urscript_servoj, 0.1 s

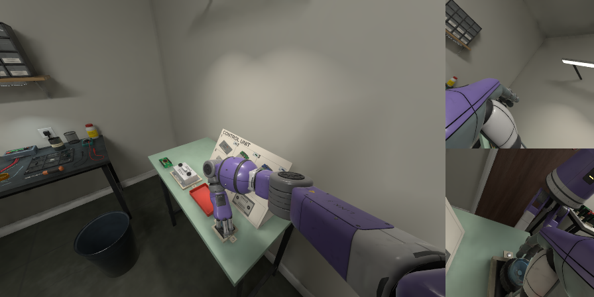R joints 84 19 -80 47 93 -106 -145, 472 -162 41, 0 0 -100, -99 11 0, 61, tips 15 9 124, 23 85 126, 6 85 125, -10 40 66. L joints 29 35 32 111 97 -58 30, 479 310 409, 36 -92 -13, -89 -31 -34, 96, tips 15 12 123, 21 -106 124, 4 -106 125, -13 -107 122. Torso joints 488. Base. Head -20 30. Camera 140 -31 585, 81 -30 -50, -34 -94 0
servoj([1.4616, 0.3258, -1.3954, 0.8146, 1.6168, -1.8550, -2.5288]) # right
rq_move(92) # right
set_thumb([0.015, 0.009, 0.124]) # right
set_index([0.023, 0.085, 0.126]) # right
set_middle([0.006, 0.085, 0.125]) # right
set_ring([-0.010, 0.040, 0.066]) # right
servoj([0.4983, 0.6064, 0.5543, 1.9311, 1.6883, -1.0200, 0.5168]) # left
rq_move(0) # left
set_thumb([0.015, 0.012, 0.123]) # left
set_index([0.021, -0.106, 0.124]) # left
set_middle([0.004, -0.106, 0.125]) # left
set_ring([-0.013, -0.107, 0.122]) # left
set_torso([0.488])
set_base([0.000, 0.000, 0.0000])
set_head([-0.3512, 0.5231])

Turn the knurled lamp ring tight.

servoj([1.4606, 0.3277, -1.3931, 0.8161, 1.6178, -1.8531, -2.5192]) # right
rq_move(103) # right
set_thumb([0.015, 0.012, 0.124]) # right
set_index([0.023, 0.083, 0.126]) # right
set_middle([0.007, 0.081, 0.125]) # right
set_base([0.000, 0.000, 0.0002])
